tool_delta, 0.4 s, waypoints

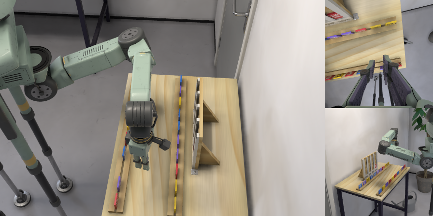R -61 972 562, 0 100 0, -28 0 -96, 20. Base. Camera 1156, 0 78 63, 100 0 0

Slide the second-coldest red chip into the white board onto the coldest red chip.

R455555544500499593500 B500500500
